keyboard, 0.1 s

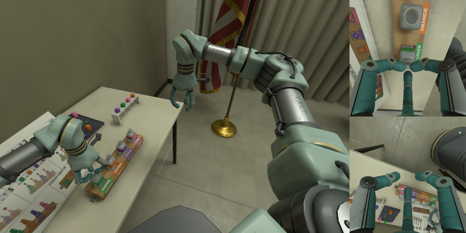R 39 379 529, 0 100 0, -44 0 -90, 35, tips 0 -26 146, 22 13 146, -22 13 146. L -313 547 311, 0 100 0, 97 0 26, 11, tips 0 14 130, 12 -6 131, -11 -6 130. Base. Camera 662, 0 64 77, 100 0 0

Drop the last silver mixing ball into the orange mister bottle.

L> a1 r13 z3 thumb 0 1 1 index 1 -2 2
